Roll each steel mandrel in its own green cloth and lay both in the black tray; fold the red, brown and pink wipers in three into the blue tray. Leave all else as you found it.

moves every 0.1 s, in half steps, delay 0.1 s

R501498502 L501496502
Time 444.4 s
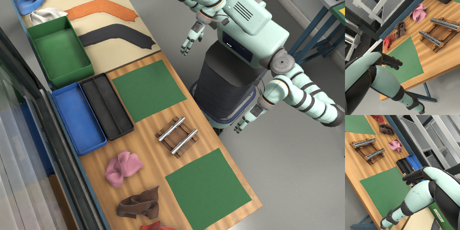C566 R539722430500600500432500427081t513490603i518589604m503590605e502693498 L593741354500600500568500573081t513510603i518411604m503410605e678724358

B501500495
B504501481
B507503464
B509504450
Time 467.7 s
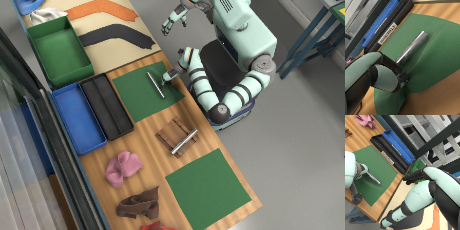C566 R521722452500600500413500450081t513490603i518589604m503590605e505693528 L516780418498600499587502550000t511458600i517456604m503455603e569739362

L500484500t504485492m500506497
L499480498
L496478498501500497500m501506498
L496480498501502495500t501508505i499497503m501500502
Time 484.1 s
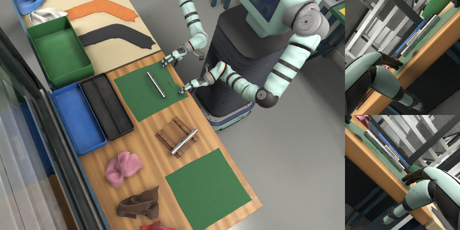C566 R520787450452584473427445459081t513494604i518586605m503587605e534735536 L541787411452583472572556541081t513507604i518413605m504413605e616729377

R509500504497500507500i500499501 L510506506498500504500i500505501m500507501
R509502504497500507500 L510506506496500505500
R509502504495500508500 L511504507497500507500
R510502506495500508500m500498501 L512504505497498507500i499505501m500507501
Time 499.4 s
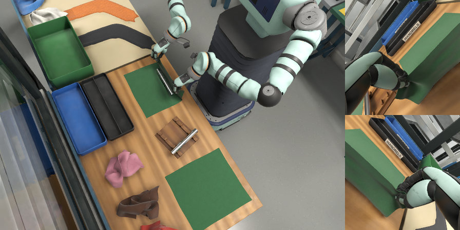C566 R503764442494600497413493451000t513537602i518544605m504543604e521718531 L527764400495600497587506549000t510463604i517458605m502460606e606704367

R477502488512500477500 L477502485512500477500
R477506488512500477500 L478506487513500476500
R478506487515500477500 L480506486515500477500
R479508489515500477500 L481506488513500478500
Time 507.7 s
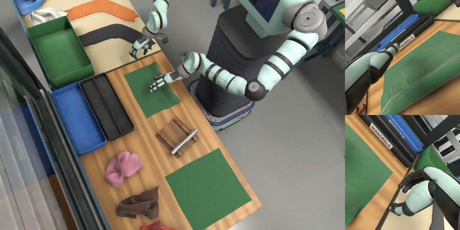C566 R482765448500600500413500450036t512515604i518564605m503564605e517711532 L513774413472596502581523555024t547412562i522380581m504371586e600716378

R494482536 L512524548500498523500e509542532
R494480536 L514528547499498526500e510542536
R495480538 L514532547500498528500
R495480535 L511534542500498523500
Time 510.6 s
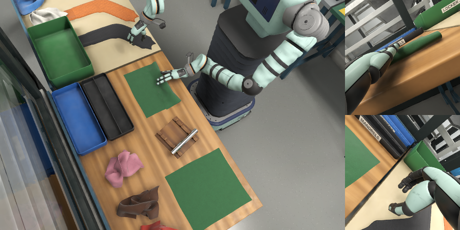C566 R479758462500600500413500450036t512515604i518564605m503564605e516705546 L517791430446584501570544556025t547412562i522380581m504370584e606735394

L513502506
L515502505m498504505
L516502507m498505506
L516502507
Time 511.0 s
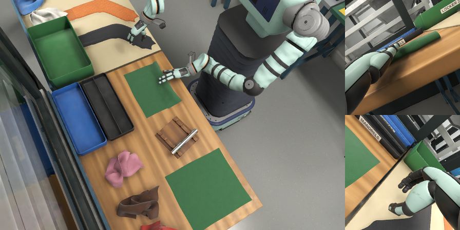C566 R479758462500600500413500450036t512515604i518564605m503564605e516705546 L519791431446584500570545556026t547412562i522380581m505368582e607736394

L515502505m498505506
L515502505m498505507
L516502507m497506507
L516504507
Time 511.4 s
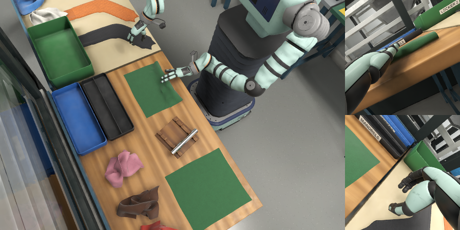C566 R479758462500600500413500450036t512515604i518564605m503564605e516705546 L522791432446584500570545556026t547412562i523380581m505368582e609738394

L515504505m497508509
L516504507
L516504507m496509510
L516504507
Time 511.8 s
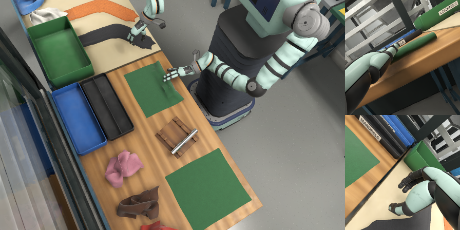C566 R479758462500600500413500450036t512515604i518564605m503564605e516705546 L525791434445584500570545556026t547412562i523379580m505369582e611739394

L516504507i499501502m496510511
L516504507
L515504505i499502503
L515504505m495511512
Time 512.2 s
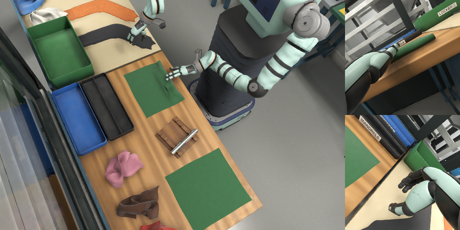C566 R479758462500600500413500450036t512515604i518564605m503564605e516705546 L528790435445584500569546556027t547412562i522378580m505368582e614740395

L517504506i500502502m495513514
L517504506i500502502m495513513
L515504505m495515515
L512504505i500500499
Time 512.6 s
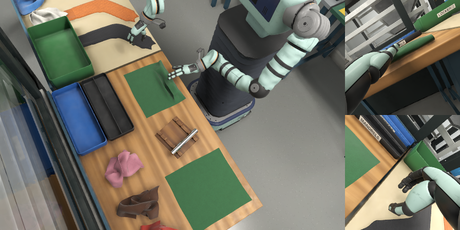C566 R479758462500600500413500450036t512515604i518564605m503564605e516705546 L531790437445583500569546555026t547412562i522380582m504368582e616741395

L508504502
L507506500m495515515
L504506500m495516515
hold
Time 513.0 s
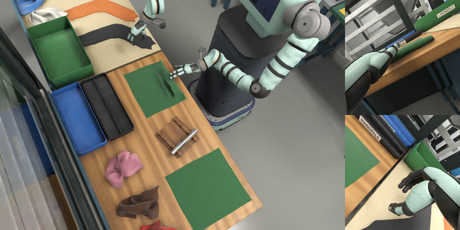C566 R479758462500600500413500450036t512515604i518564605m503564605e516705546 L532790437445583500569546556025t547412562i522380581m504369583e617742395

Lm495515514
Lm495516514
Lm495516514
Lm495517515
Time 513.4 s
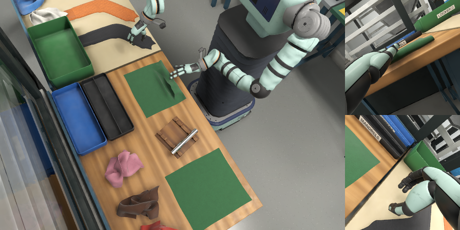C566 R479758462500600500413500450036t512515604i518564605m503564605e516705546 L532790438444583499569547555025t547412562i522380581m504370584e617742395

hold
Lm495517515
hold
Lm495518516
hold
hold
hold
Lm495519516
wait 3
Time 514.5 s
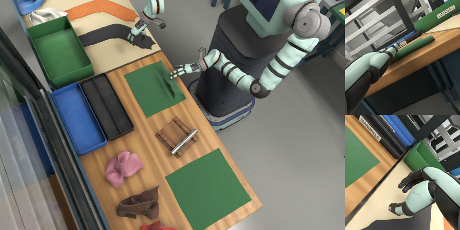C566 R479758462500600500413500450036t512515604i518564605m503564605e516705546 L532790437444583499569547555025t547412562i522380581m504370585e617742395

hold
Lm496519516
hold
Lm496520516
hold
Lm496520516
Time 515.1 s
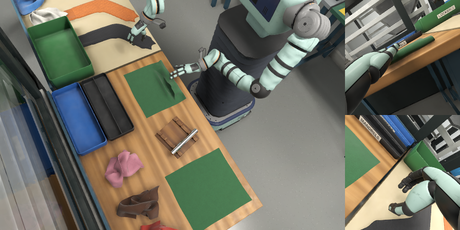C566 R479758462500600500413500450036t512515604i518564605m503564605e516705546 L532789437444583499569547555024t547412562i522380581m504371585e617742395

hold
Lm496520516
hold
hold
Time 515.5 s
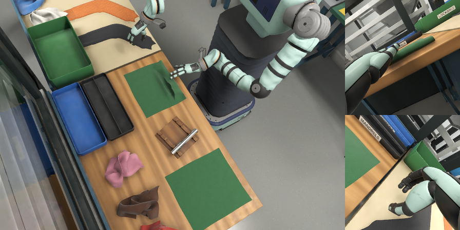C566 R479758462500600500413500450036t512515604i518564605m503564605e516705546 L532789437444583499569547555024t547412562i522380581m504371585e617742395

hold
Lm496520517
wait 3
Lm496520517
hold
Lm496519516
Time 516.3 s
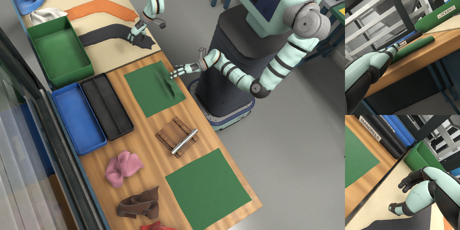C566 R479758462500600500413500450036t512515604i518564605m503564605e516705546 L532789437444583499569547555024t547412562i522380581m504371585e617742395

hold
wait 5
Lm496519515
hold
Lm496520516
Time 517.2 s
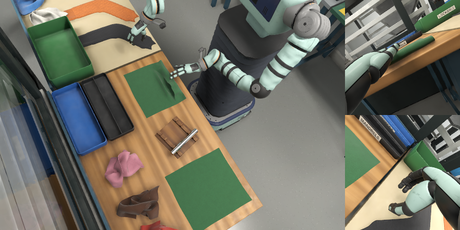C566 R479758462500600500413500450036t512515604i518564605m503564605e516705546 L532789437444583499569547555024t547412562i522380581m504371585e617742395

hold
hold
hold
hold
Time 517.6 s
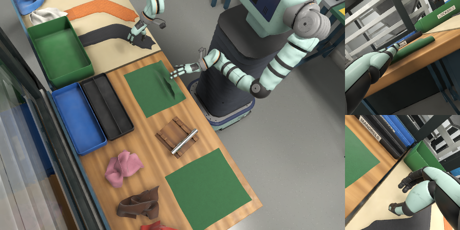C566 R479758462500600500413500450036t512515604i518564605m503564605e516705546 L532789437444583499569547555024t547412562i522380581m504371585e617742395

hold
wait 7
R504498495500496500500t500499500i500501500m500501500
R507498489500492500500t500497500i500503500m500503500
R510496482500486500500
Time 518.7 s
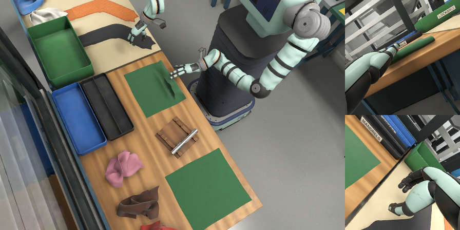C566 R479758461500600500414500449037t512515604i518564605m503564605e516705546 L532789437444583499569547555024t547412562i522380581m504371585e617742395

R515496477500480500500
R518496475500474500500t500497500i500503500m500503500
R520496472500472500500m500502500
R521496469500472500500t500496500i500504500m500504500
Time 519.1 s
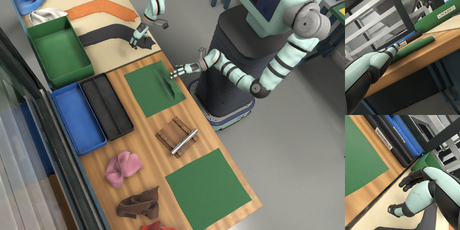C566 R482758456500600500424500435043t512512604i518567605m503568605e516705544 L532789437444583499569547555024t547412562i522380581m504371585e617742395

R521496469499472498500t500498500i500502500m500502500
R521496469499470498500t500495500i500504500m500504500
R522496471500470500500t501498500i500502500m500502500
R522498471500472500500t501495500i500504500m500505500
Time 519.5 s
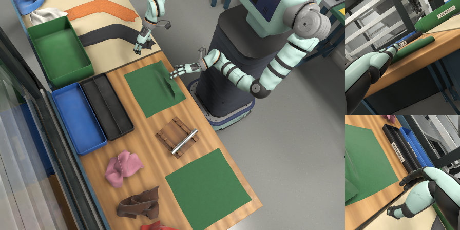C566 R487758450500600500440500420051t512508605i518571605m503571605e515705541 L532789437444583499569547555024t547412562i522380581m504371585e617742395

R522498471500472500500t500498500i500502500m500502500 Lm495520517
R522498471500472500500t500495500i500505500m500505500
R524498470500472500500t500498500i500502500m500502500
R524498470500470500500t500495500i500505500m500505500 Lm495520517
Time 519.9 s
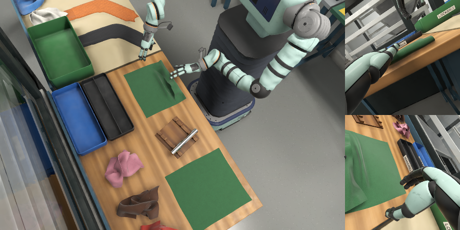C566 R491758443500600500458500409059t513504605i518576605m503576605e514704537 L532789437444583499569547555024t547412562i522380581m504371585e617742395

R524496470500470500500t500497500i500502500m500502500 Lm495519516
R523498468500470500500t500494500i500505500m500505500
R523500468500470500500t500497500i500502500m500502500
R526502466500470500500t500495500i500505500m500505500
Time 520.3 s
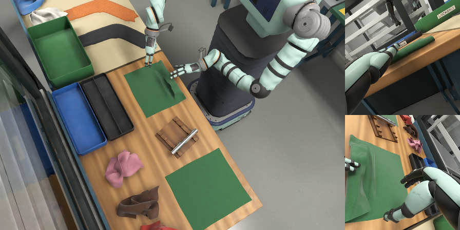C566 R496758436500600500481500402069t513499605i518580605m503580605e514704531 L532789437444583499569547555024t547412562i522380581m504371585e617742395

R527504468499470498500t500497500i500503500m500503500
R526504469500470500500t500495500i500505500m500505500
R527504468500468500500t500498500i500502500
R528506469500470500500t500496499i500503499m500504499 Lm495518515
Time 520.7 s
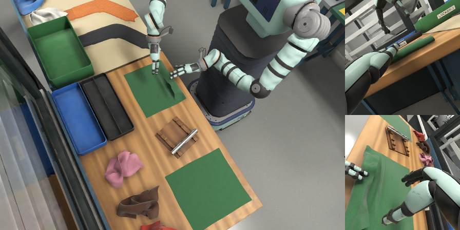C566 R502759429500600500504500400079t512494604i518586605m503585605e515706524 L532789437444583499569547555024t547412562i522380581m504371585e617742395

R527510470500472500500t500498500i500502500m500502500
R524510474500472500500t500497499i500503499m500503500 Lm495519515
R523512477500472500500t500499500i500501500m500501500
R524514479500476500500t500499500i500501500m500502500 Lm495520516
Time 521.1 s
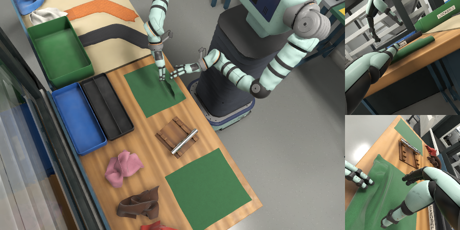C566 R507762423500600500526500403081t512491604i518588604m503588605e517708515 L532789437444583499569547555024t547412562i522380581m504371585e617742395

R523518484500478500500t500499500
R522526489500482500500
R519534493500486500500
R514534496500490500500
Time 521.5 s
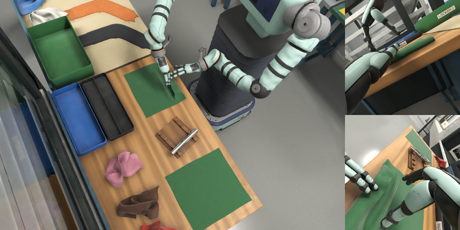C566 R512767420500600500541500409081t512489603i518589604m503589605e520711509 L532789437444583499569547555024t547412562i522380581m504371585e617742395

R511524498500494500500
R504510500 Lm495519516
R503502501
hold
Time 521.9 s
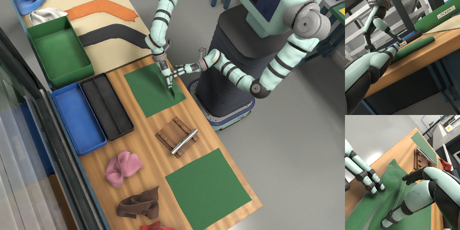C566 R514772419500600500544500410081t512489603i518589604m503590605e522714507 L532789437444583499569547555024t547412562i522380581m504371585e617742395

hold
R500498500
hold
Lm495520516
R500500500
R501502502
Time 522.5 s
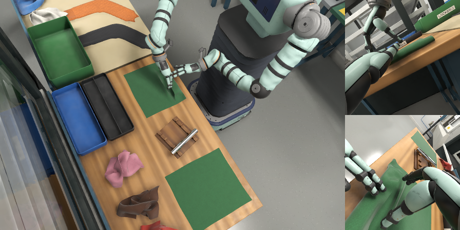C566 R514772419500600500544500410081t512489603i518589604m503590605e522714507 L532789437444583499569547555024t547412562i522380581m504371585e617742395

R503504501
R503508501
R504510502
R505510504
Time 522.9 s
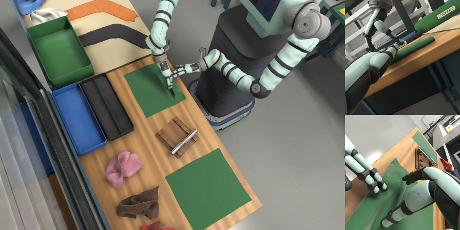C566 R514774419500600500544500410081t512489603i518589604m503590605e523715507 L532789437444583499569547555024t547412562i522380581m504371586e617742395

R505510504
R504510502
R504512502
R504512502
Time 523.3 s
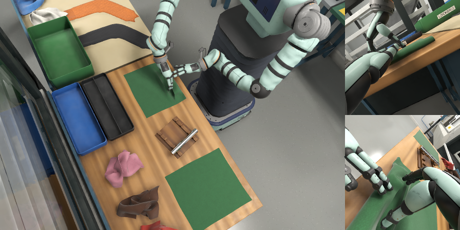C566 R515776420500600500544500410081t512489603i518589604m503590605e523716507 L532789437444583499569547555024t547412562i522380581m504371586e617742395

R505510504 Lm495519516
R507508503e498498501
R507506503i501500500
R504504502 Lm495519516
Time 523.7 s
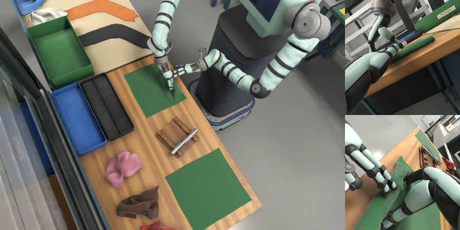C566 R516779421500600500544500410081t511489603i516589604m503590605e524717507 L532789437444583499569547555024t547412562i522380581m504371586e617742395

R504502502t502500500
Rt503500500i503500500
Rt504500500
Rt505499500
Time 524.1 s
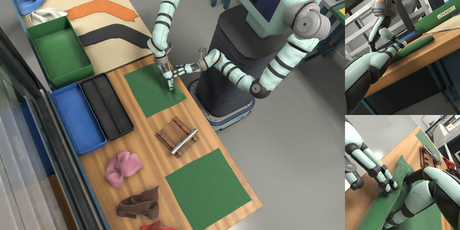C566 R516779421500600500544500410081t510490603i516589604m503590605e524717507 L532789437444583499569547555024t547412562i522380581m504371586e617742395

Ri504501500
Rt506499500
hold
Rt506500500 Lm495519515
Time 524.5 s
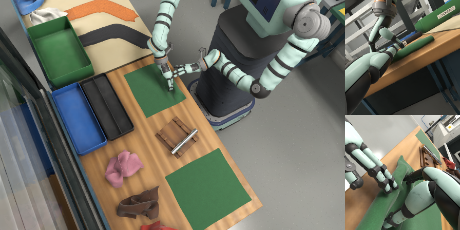C566 R516779421500600500544500410081t511489603i518589604m503590605e524717507 L533789437444583499568547555024t547412562i522380581m504371586e617742395

Ri503501500
hold
hold
Rt505500500
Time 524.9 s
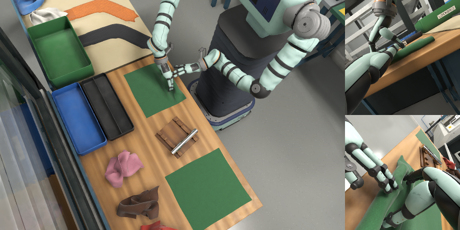C566 R516779421500600500544500410081t513489603i518589604m503590605e524717507 L532789437444583499568547555024t547412562i522380581m504371586e617742395

hold
Ri502500500
Rt505501500
hold
Rt506501500
R503500501t505502500i501500500
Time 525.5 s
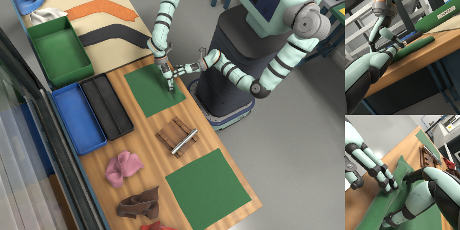C566 R516779421500600500544500410081t514490603i518589604m503590605e524717507 L532789437444583499569547555024t547412562i522380581m504371586e617742395

R500498500 Lm495519516
R499498498t504503500
R499498498 L499510498
R499496498i501502499 L495510496
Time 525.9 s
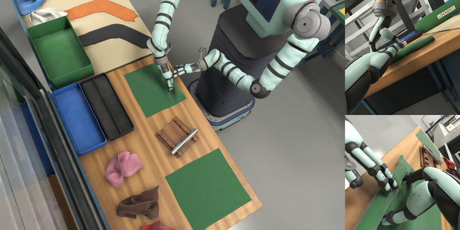C566 R515779421500600500544500410081t516492603i519588605m503590605e524717507 L532789437444583499569547555024t547412562i522380581m504371585e617742395

R499496498t500501500 L492510495
R496498498i500503499 L492510495
R495496496t499500500 L491510496
R495496496t498499500i500504498 L490510494
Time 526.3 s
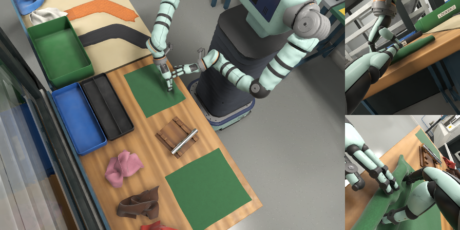C566 R515779420500600500544500410081t516493603i518587605m503590605e524717506 L531790437444583499569547555024t547412562i522380581m504371585e616742395

R495496496t496497501i500501500 L490512494
R496496498t496497500i499500500 L490512494
R495496499t499497500i499500500 L491510496
R493498497 L491510496
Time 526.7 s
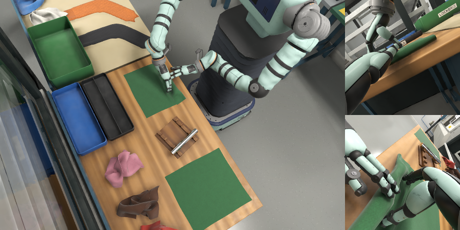C566 R514779419500600500544500410081t513491604i518590604m503590605e524716505 L528790435444583499569547555024t547412562i522380581m503372586e615741395

R493498497 L491510496
R496498498 L491510496m496517514
R496498498 L491512496
R495496496 L491512496e486492499
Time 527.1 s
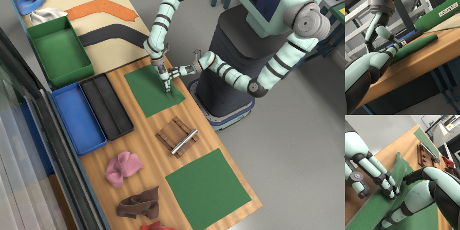C566 R512779418500600500544500410081t513489603i518589604m503590605e525716503 L526790434445583499569547555023t547412562i522380581m503374588e613740395

R493496497 L491510496
R495496499 L491512496m497515512
R496496498 L491512496
R496498498 L492512498
